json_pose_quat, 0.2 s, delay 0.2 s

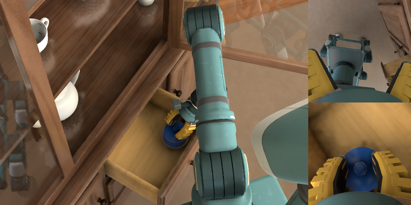R 24 -504 609, 63 12 -77, 19 -98 0, 38. L 461 -61 932, 0 0 -100, 0 -100 0, 87. Camera 365 183 2094, -18 -47 -87, -94 33 1
{"right": {"position": [0.024, -0.504, 0.609], "rotation": [0.033, -0.935, -0.091, -0.341], "gripper": 0.038}, "left": {"position": [0.461, -0.061, 0.932], "rotation": [0.000, 1.000, 0.000, 0.000], "gripper": 0.087}}

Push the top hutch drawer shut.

{"right": {"position": [0.021, -0.504, 0.647], "rotation": [0.032, -0.937, -0.087, -0.337], "gripper": 0.035}}
